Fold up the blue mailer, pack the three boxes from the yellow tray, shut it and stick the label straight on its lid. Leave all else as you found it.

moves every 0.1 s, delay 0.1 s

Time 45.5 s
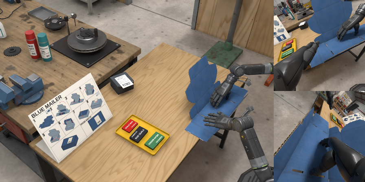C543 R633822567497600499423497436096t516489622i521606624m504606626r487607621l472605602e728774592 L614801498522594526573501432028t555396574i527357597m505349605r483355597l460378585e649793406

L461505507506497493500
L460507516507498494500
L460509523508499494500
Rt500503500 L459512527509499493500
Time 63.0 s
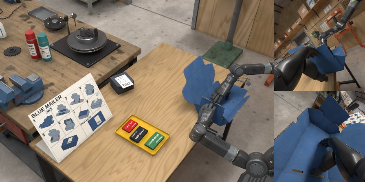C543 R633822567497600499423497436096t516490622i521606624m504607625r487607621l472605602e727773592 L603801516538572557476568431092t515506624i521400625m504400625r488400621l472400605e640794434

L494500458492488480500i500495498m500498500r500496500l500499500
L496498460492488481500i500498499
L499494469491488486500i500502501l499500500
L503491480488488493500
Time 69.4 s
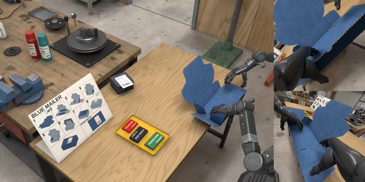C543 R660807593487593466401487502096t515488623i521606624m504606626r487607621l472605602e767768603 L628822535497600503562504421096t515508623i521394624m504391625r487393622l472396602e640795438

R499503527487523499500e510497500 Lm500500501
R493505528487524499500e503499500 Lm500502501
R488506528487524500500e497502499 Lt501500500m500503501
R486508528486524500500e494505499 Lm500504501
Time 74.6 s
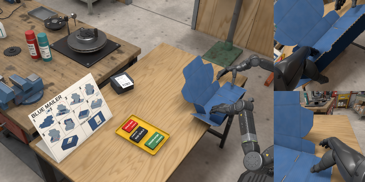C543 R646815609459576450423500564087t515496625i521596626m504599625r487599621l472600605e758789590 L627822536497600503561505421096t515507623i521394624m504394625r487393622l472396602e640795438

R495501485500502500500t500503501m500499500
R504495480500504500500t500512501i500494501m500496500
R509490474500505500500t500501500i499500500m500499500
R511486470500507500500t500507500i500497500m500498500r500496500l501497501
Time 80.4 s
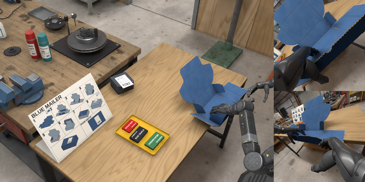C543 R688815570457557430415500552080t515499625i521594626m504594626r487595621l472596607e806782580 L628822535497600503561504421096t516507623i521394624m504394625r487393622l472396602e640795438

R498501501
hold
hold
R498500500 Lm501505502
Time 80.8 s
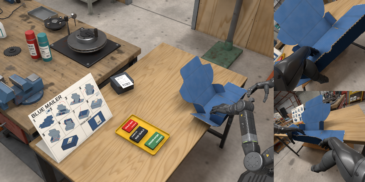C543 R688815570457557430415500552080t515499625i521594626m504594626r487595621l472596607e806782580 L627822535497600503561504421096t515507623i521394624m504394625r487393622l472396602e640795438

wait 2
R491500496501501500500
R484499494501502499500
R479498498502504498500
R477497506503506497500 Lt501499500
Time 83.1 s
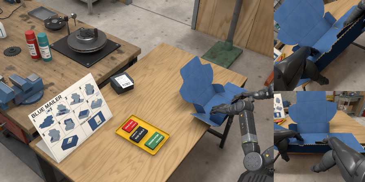C543 R656817552447577463442500581080t515499625i521595625m504595625r487595621l472596607e768813555 L627822535497600503561504421096t515511622i521394624m504393625r487393622l472396602e640795438

Lt501497501m500506502
Ri499499500 Lt501497501m500506503
Lt500497501
hold
Lt500499500
Lt500501499
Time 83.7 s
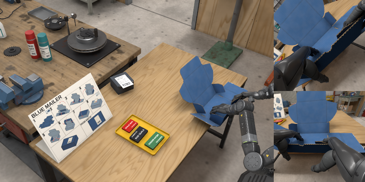C543 R656817552448577463442500581080t515499625i521595625m504595625r487595621l472596607e768813555 L627822535497600503561504421096t516507624i521394624m504393625r487393622l472396602e640795438

hold
hold
Ri500498501 Lt500500501
Lt500499501
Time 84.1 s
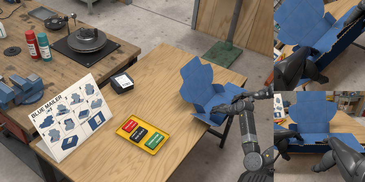C543 R656817552448577463442500581080t515499625i521594625m504595625r487595621l472596607e768813555 L627822535497600503561505421096t516508623i521394624m504393625r487393622l472396602e640795438

R500499504
R502496519500499500500 Lt500499500
R506492536500497500500i501499500 Lt500501499
R512492544499495500500
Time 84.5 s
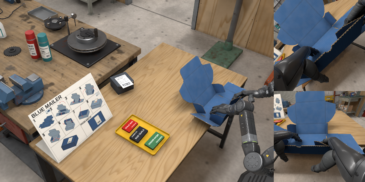C543 R657816557448577462441499581079t515499625i521593626m504594626r487595621l472596607e769812557 L627822535497600504561505421096t516507624i521394624m504393625r487393622l472396602e640795438

R518494542499494501500i500501500
R522495538500491503500 Lt500499500m499506501
R522494534501488504500
R519491527504484507500e535461536
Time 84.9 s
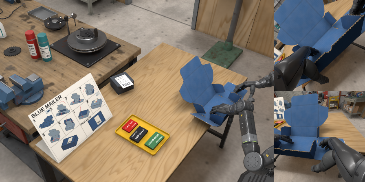C543 R666813573450575456432498573080t515499625i521594626m504594626r487595621l472596607e780803572 L627822535497600503561504421096t516508623i521394624m504394625r487393622l472396602e640795438

R515489518507480509500
R512489511508478511500
R509489508508479511500 Lm500506502
R507489509509479511500e507473517
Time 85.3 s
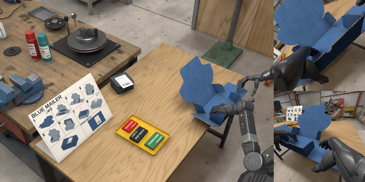C543 R672809580454574450416481550080t515499625i521594626m504594626r487595621l472596607e792786586 L628822535497600503561504421096t516507623i521394624m503394625r487393622l472396602e640795438

R505490510509479511500e499491507
R500492510508478511500
R497493510509477512500 Lm500506503
R492494512509478512500
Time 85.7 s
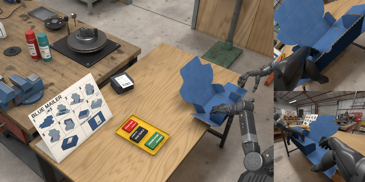C543 R675805585459573446409463519080t515499625i521594626m504594626r487595621l472596607e792781590 L628822535497600503561504421096t516507623i521394624m504393625r487393622l472396602e640795438

R488497514509478511500 Lm501507503
R482500516509478511500
R478502517509478511500
R476503518510478511500
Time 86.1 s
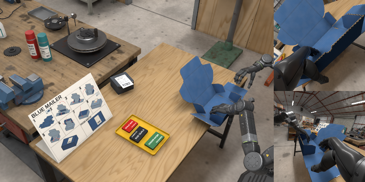C543 R670804591463574443416447485080t515499625i521594626m504594626r487595621l472596607e777788590 L627822535497600503561505421096t516507623i521394624m504394626r487393622l472396602e640795438

R476504519510478511500
R476504519509478511500 Lm500506501
R478503517509480510500 Lm500505501
R485501511506487506500 Lt499500500
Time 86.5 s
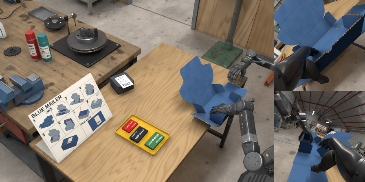C543 R660806599469576442436439454080t515499625i521594626m504594626r487595621l472596607e751785593 L627822536497600503561505421096t516507623i521394624m504394625r487393622l472396602e640795438

R494500504503495502500
hold
Lm500504502
hold
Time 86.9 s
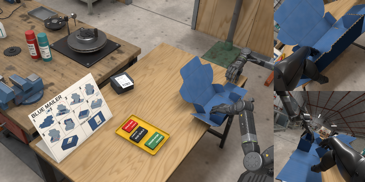C543 R658806601471577443442439446080t515499625i521594626m504594626r487595621l472596607e740780594 L627822536497600503561504421096t515507623i521394624m504394625r487393622l472396602e640795438

R499500500
Ri500500499 Lt501500500
Rt506503501i500504499m500501500 Lm500504502
Rt535524499i501516495m500512500r500505500l500501500
Rt554550485i504535484m500532495r499516498l497507497
Rt547572466i505537479m500544487r497537487l493515491
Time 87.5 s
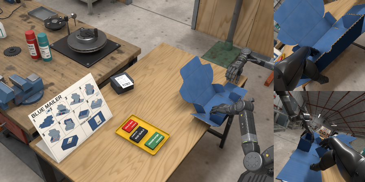C543 R658806601471577443442439447079t528506626i521600624m504598626r487596621l472596607e740780594 L627822535497600503561504421096t516507623i521394624m504394625r487393622l472396602e640795438

Rt511576454i504528480m500542478r496540480l490522484
Rt486555464i502514487m500521486r497528481l491520483
Ri501507492m500510491r498513488l494512489
Rt489511493m500505495l497505494
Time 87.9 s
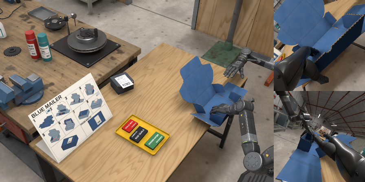C543 R658806601471577443442439447036t568593581i526640601m504649607r483640603l463616593e740780594 L627822535497600503561504421096t516507623i521394624m504394625r487393622l472396602e640795438

Rt494504498l499502497
Rt505496500 Lm500503502
Rt503496500
Rt511493500
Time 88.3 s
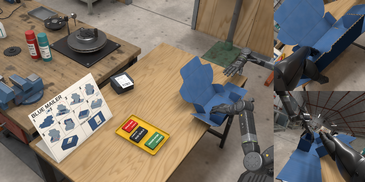C543 R658806601471577443442439447030t558603574i527643597m504653602r482644598l460622587e740780594 L627822535497600503561504421096t516507623i521394624m504394625r487393622l472396602e640795438

Rt528482498
Rt528482498
Rt525480496
Rt520480494 Lt499500500
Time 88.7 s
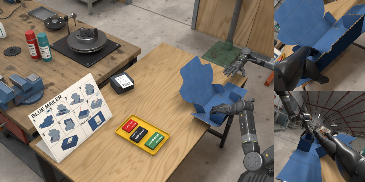C543 R658806601471577443442439447047t584586573i527643597m504653602r482644598l460622586e740780594 L627822535497600503561504421096t516507623i521394624m504394625r487393622l472396602e640795438

Rt516482494
Rt514481493
Rt511483494
Rt509483494
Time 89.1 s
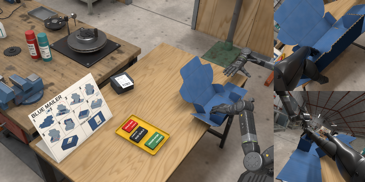C543 R658806601471577443442439447070t606563566i527643597m504653602r482644598l460622586e740780594 L627822535497600503561504421096t515507623i521394624m504394625r487393622l472396602e640795438

Rt508483493
Rt507484493
Rt506484493 Lt501500500
Rt504484493
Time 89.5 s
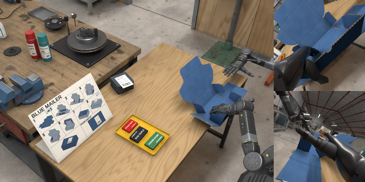C543 R658806601471577443442439447091t617542558i527643597m504653602r482644598l460622586e740780594 L627822535497600503561504421096t515507623i521394624m504394625r487393622l472396602e640795438

Rt503483492
R500499499t502484493 Lm500503502
hold
hold
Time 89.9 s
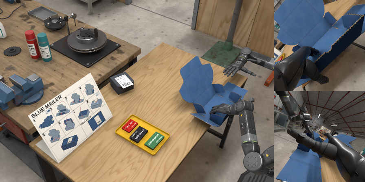C543 R658806600471577443442439447096t622521548i527643597m504653602r482644598l460622586e741780594 L627822535497600503561504421096t516507623i521394624m504394625r487393622l472396602e640795438

Lm500502502
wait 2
Lt500500501
hold
R496500497499500499500 Lt499499500
R486503484496501495500
